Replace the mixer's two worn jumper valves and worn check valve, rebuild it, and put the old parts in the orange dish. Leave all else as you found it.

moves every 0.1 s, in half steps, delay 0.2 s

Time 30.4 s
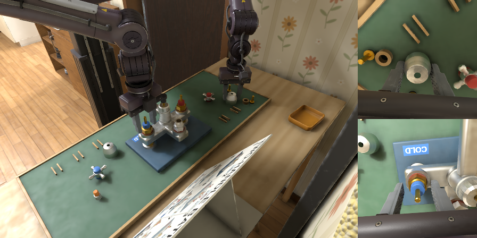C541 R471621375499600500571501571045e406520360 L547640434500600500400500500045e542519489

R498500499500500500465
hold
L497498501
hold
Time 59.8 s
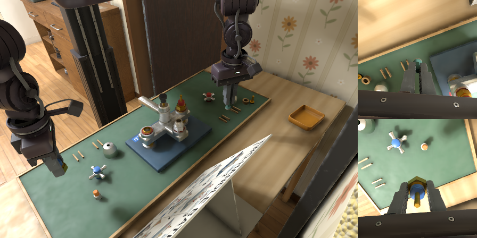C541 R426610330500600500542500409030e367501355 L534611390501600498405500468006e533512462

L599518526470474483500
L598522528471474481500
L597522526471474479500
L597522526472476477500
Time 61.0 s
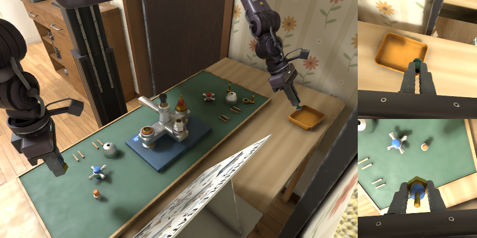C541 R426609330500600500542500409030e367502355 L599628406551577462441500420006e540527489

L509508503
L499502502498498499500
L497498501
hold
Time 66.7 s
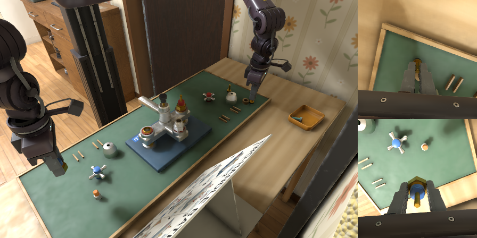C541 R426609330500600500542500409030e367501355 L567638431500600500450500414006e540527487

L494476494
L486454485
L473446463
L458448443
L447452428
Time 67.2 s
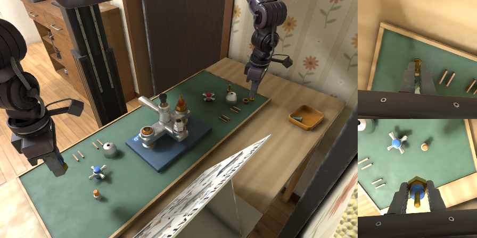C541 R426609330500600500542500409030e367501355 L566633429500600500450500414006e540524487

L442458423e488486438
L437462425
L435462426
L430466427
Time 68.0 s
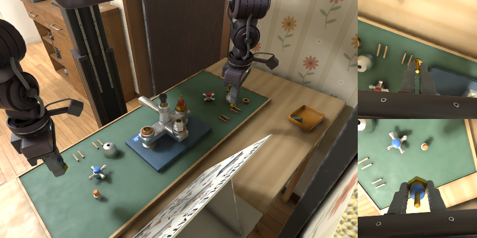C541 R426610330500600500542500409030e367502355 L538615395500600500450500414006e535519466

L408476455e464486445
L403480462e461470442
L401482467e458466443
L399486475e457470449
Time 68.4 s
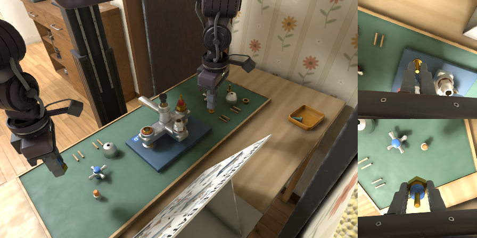C541 R426610330500600500542500409030e367502355 L521610384500600500450500414006e528518454

L398490481e454472450
L399494486e453486454
L401500491
L411506494
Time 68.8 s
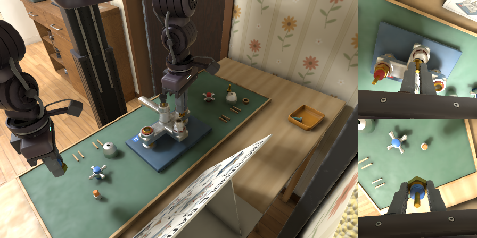C541 R426610330500600500542500409030e367502355 L495607377500600500450500414006e519510443

L425512497
L439518500
L451524500
L470528502
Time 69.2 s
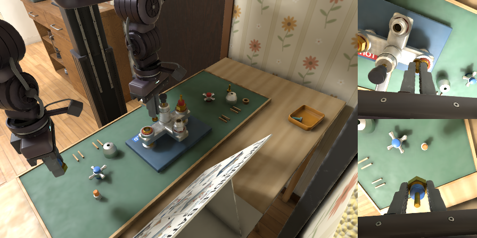C541 R426610330500600500542500409030e367502355 L476609375500600500449500414006e510512437

L487524502
L495514502
hold
hold
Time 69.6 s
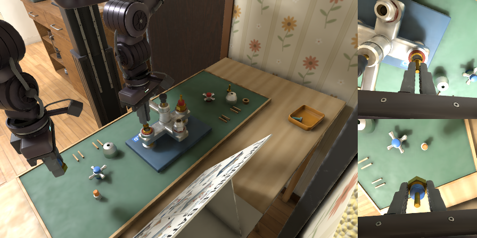C541 R426610330500600500542500409030e367502355 L471614375500600500450500414006e505516434

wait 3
L502498505
hold
hold
L501498504
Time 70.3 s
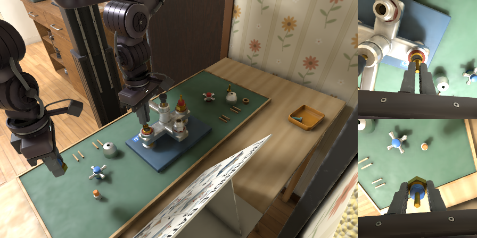C541 R426610330500600500542500409030e367502355 L471615375500600500450500414006e505516434

hold
L501502504
L501514504
L501528504
L501528503
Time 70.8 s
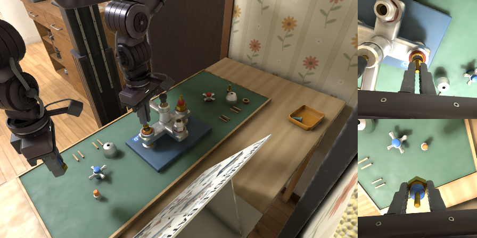C541 R426610330500600500542500409030e367502355 L471616375500600500450500414006e505517434

L499520504
L501508504
L501502504
hold
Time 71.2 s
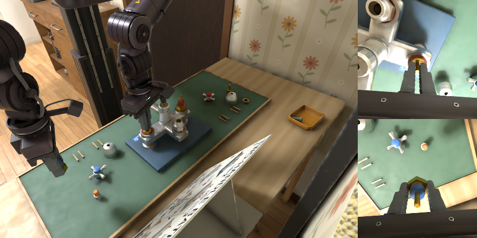C541 R426610330500600500542500409030e367502355 L471621375500600500449500414006e504520434

hold
L501498504500500500522
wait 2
L499498502
hold
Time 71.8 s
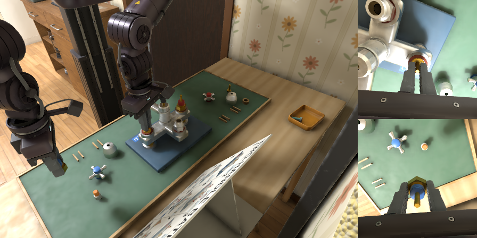C541 R426610330500600500542500409030e367502355 L471621375500600500449500414013e504520434

hold
L501494504
L501474504
L502450505
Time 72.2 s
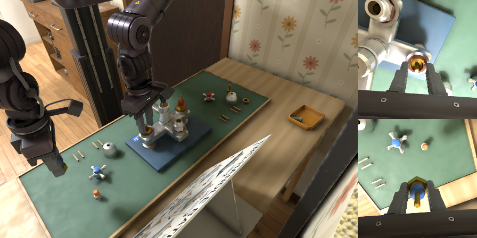C541 R426610330500600500542500409030e367502355 L471621375500600500450500414028e504520434

L504434506
R502496507500498500500 L511424512e518448504
R516496520500490500500 L523416525e527418514
R534496537498480499500 L537416540e537412528
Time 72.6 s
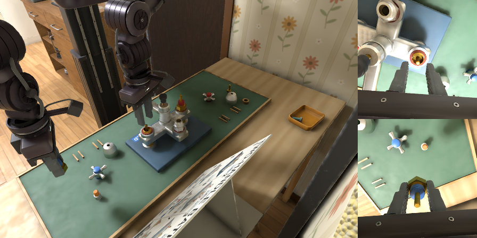C541 R426610330500600500542500409030e367502355 L471612376500600500449500414028e507515435

R550496551497472501500 L550428556e550434545
R558494563499468502500 L563446567e554444557
R567494568500466500500 L572464574e557456567
R568498571501464498500 L573480576e556476570
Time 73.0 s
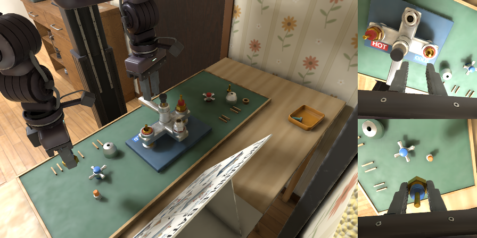C541 R433610337500600500554500416030e372501354 L479595383500600500450500414028e516498442

R570498573501462498500 L573494576e553488574
R568500573500460500500 L575502577e549494579
R564502571500460500500 L572510578e542502578
R563502569500460500500 L572516578e539510582
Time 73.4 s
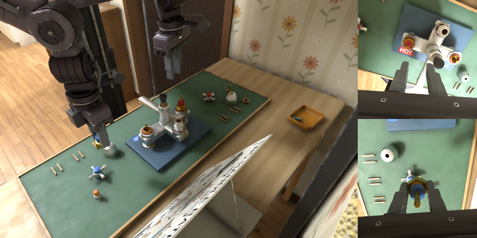C541 R448609352500600500576500434030e385500354 L495590399500600500450500414028e530491459

R557502560500462500500 L573520576e535520582
R549506553500464500500 L573524574
R540510544500466500500 L571528576
R532510537501468498500 L570528573
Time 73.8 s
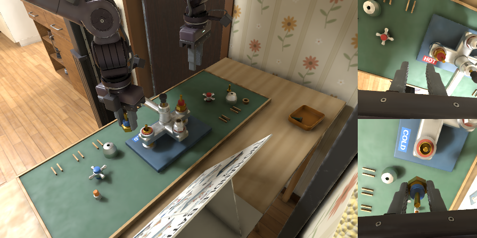C541 R461610365500600500590500457030e400500357 L510592414500600500449499414028e539492478

R523512525501470498500 L567530570
R514514515500476500500 L562532566
R504508508500486500500 L557530560e501528558
R499502502 L551528554e499532552
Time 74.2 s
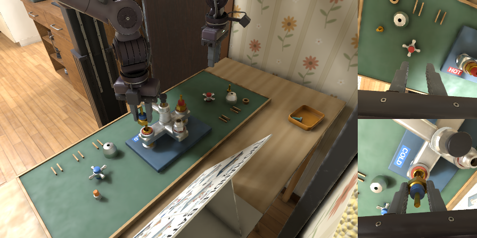C541 R470612374500600500598500482030e410502360 L526599430499600500449500414028e543497497

L541524546e497530544
L534518537
L528516529
L520512522
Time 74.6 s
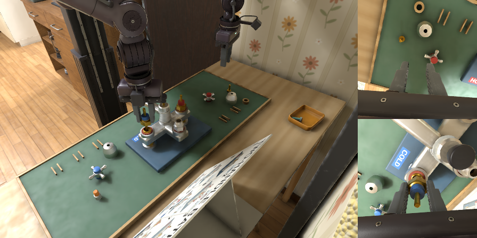C541 R472614376500600500600500491030e412502361 L540607444499600500449500414028e542503510

L509504512
hold
hold
hold
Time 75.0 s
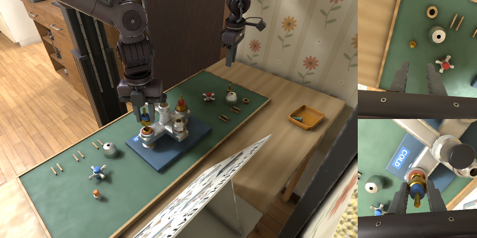C541 R472614376500600500600500491030e412502361 L545610449500600500449500414028e542505514

hold
R496498501 L496498499
R494498498 L494498498
L494498498
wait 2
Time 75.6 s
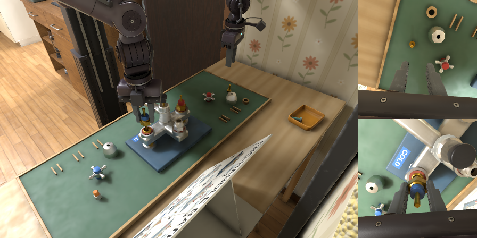C541 R471614376500600500600500491030e411502361 L545609449500600500450500414028e542505514

R497516501
R497534501
R496534501
R498522499
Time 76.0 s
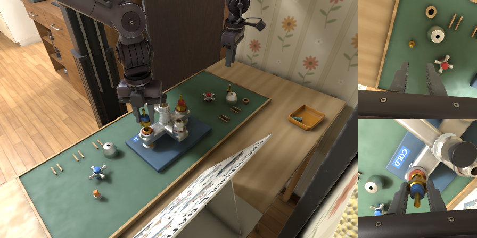C541 R471616375500600500600500491030e412503361 L545609449500600500449500414028e542505514

R497510501
hold
hold
hold
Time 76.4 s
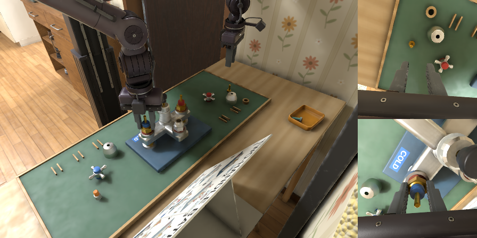C541 R471621375500600500600500491030e413506361 L545609449500600500450500414028e542505514

R496502501500546500500
R496502501500592500500
R496502501500608500500
R496502501500608500500
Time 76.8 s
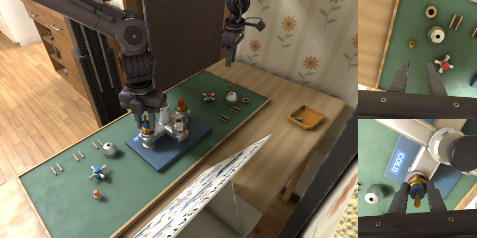C541 R471621375500600500595500467030e412508361 L545610449500600500450500414028e542505514

R496502501500608500500
R496502501500610500500
R496502501500610500500
R496502501500608500500
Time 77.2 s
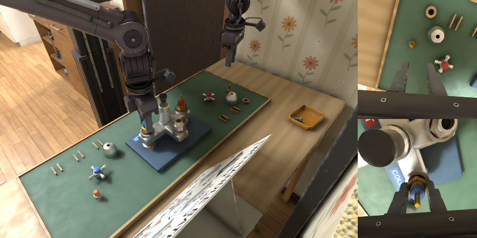C541 R471621375500600500540500408030e409515360 L545609449500600500450500414028e542505514

R495502502500608500500e495526502
R495502502500610500500
R495502502500610500500
R495502502500610500500
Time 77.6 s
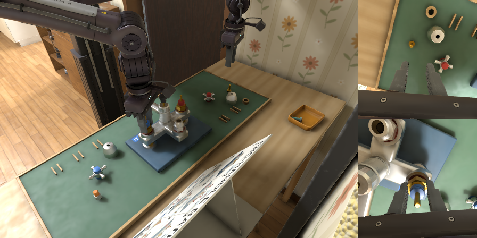C541 R471621375500600500459500409030e406521360 L545610448500600500450500414028e542505514

R495502502500608500500e501520504
R495502502500608500500e503508503
R495502502500610500500e505508504
R497502503500610500500e508502503
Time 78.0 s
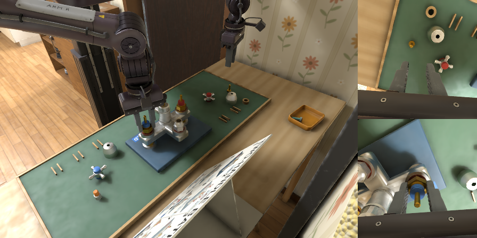C541 R471621375500600500405500469030e404526360 L545609448500600500450500414028e542505514

R497502503500608500500e508502503
R497502503500608500500e508500503
R497502503500608500500e503506503
R497500503500608500500e506502502
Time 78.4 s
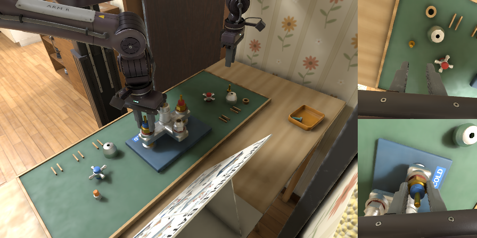C541 R471621375500600500408500540030e404526360 L545609449500600500449500414028e542505514

R497500503500608500500e510494501
R497500503500608500500e506500502
R497500501500610500500e508500503
R497500501500610500500e503506503
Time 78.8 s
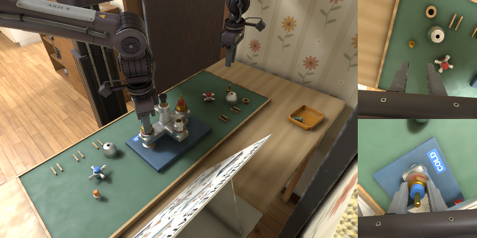C541 R471621375500600500477500597030e404526360 L545609448500600500449500414028e542505514

R497500501500608500500e503508503
R497500501500604500500e506500502
R497500501500584500500
R497500501500562500500
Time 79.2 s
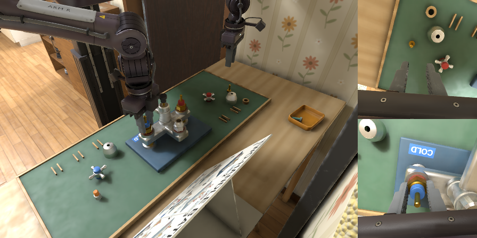C541 R471621375500600500557500582030e404527360 L545610449500600500450500414028e542505514

R497500501500534500500
hold
hold
R497500501500500500512
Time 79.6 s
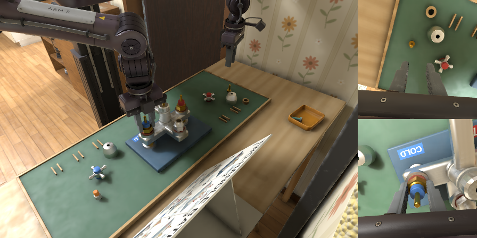C541 R471621375500600500584500554030e403528361 L545609448500600500450500414028e542505514

hold
hold
hold
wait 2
R496498499500498500500
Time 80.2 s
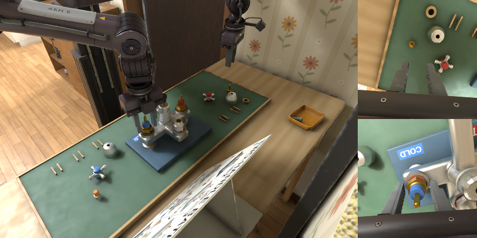C541 R471622375500600500584500554042e403528361 L545610449500600500450500414028e542505514

R496498499500484500500
R496496499500466500500
R498496499501436498500e510480497
R497498501501408498500
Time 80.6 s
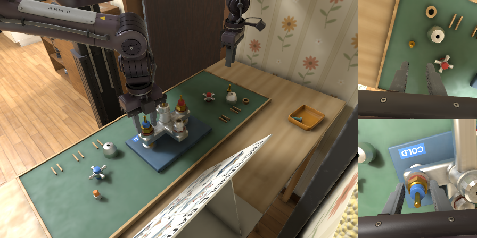C541 R471622375499600500581501559042e403528361 L545609449500600500450500414028e542505514

R497498501500396500500
R497498501500394500500
R498498499500396500500e515474501
R497498501500396500500
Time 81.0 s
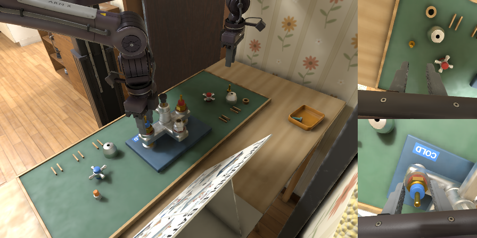C541 R471621375500600500521500598042e405523360 L545609449500600500450500414028e542505514

R497498501500394500500e518470502
R496500501500396500500
R498498499500396500500
R497498501500394500500e521472505
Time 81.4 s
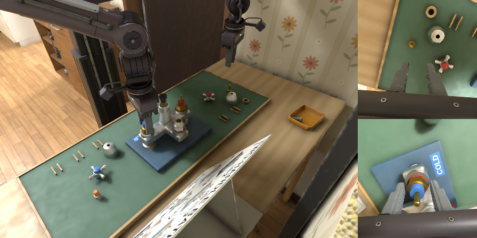C541 R471621375500600500452500588042e408517360 L545610449500600500449500414028e542505514

R497498501501394498500 Le501500490
R497498501501396498500
R498498499500396500500
R496500501500396500500
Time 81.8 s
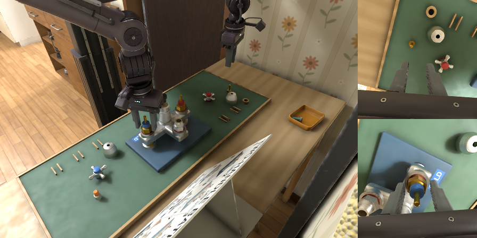C541 R471621375500600500403500525042e411510360 L545610449500600500450500414028e542505514

R498498499500394500500
R498498499500394500500e513488507
R497498501500396500500e504500501
R496500501500396500500e502504501
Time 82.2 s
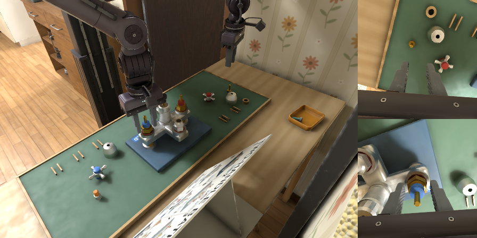C541 R471621375499600500421499438042e414504362 L545609449500600500450500414028e542505514

R496500499500394500500e502504501
R498498499501396498500e500502500
R497498501501396498500e500502500
R497498501500394500500e504498501
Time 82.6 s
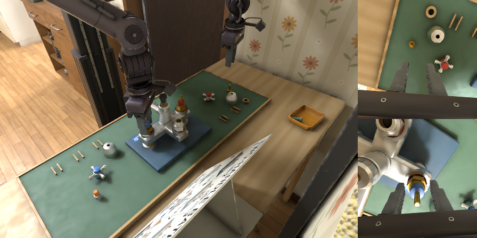C541 R471621375500600500490500400042e415504362 L545609448500600500450500414028e542505514

R497498501500394500500e504500501
R497498501500398500460e500510500
R497500501500418500500
R498500499500440500500
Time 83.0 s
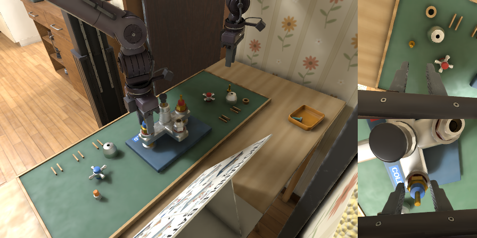C541 R471621375500600500565500424042e415504362 L545609449500600500450500414028e542504514

R498498499500466500500
hold
hold
hold
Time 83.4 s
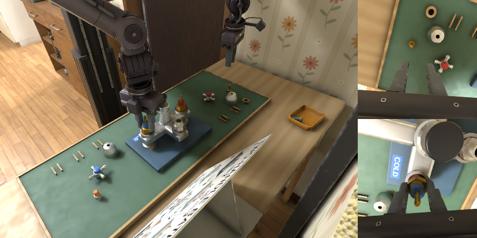C541 R471621375500600500589500455030e415503363 L545609449500600500450500414028e542505514

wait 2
R497498501500546500500
R497498501500594500500
R497498501500608500500
R497498501500608500500
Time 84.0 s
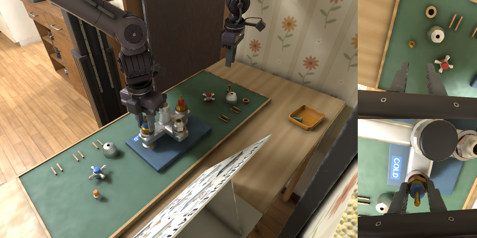C541 R471621375500600500581500442030e415504362 L545610449500600500450500414028e542505514

R497498501500608500500
R497498501500608500500
R497498501500608500500
R497498501500608500500
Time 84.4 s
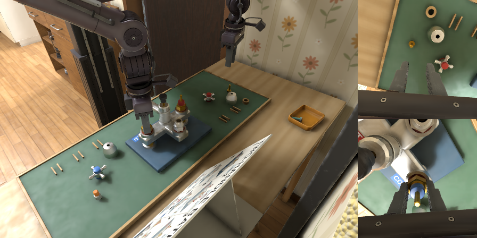C541 R471621375500600500522500402030e410512360 L545609448500600500450500414028e542505514

R497498501500608500500
R497498501500608500500
R497498501500606500500e495522502
R497498501500606500500
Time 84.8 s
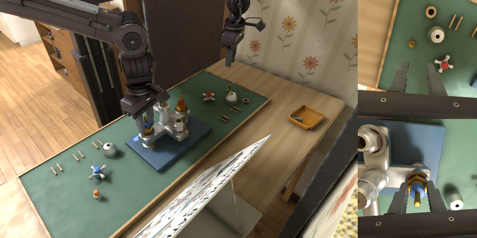C541 R471621375500600500434500425030e407519360 L545609448500600500450500414028e542505514

R496498501500608500500
R496498501500608500500
R496498501500608500500e501510503
R496498501500608500500e506500502
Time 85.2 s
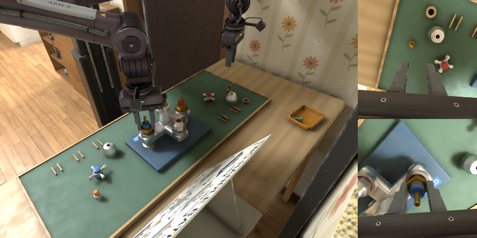C541 R471621375500600500400500498030e404525360 L545610448500600500450500414028e542504514

R496498501500608500500e510494501
R496496501500610500500
R496496501500608500500e506500502
R496496501500608500500
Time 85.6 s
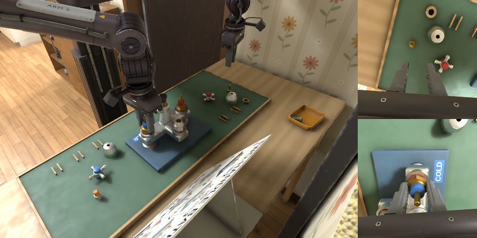C541 R471621375500600500424500565030e404525360 L545609449500600500450500414028e542504514

R496496501500608500500e506500502
R496496501500608500500e508496501
R496496501500608500500e508494501
R496496501500604500512
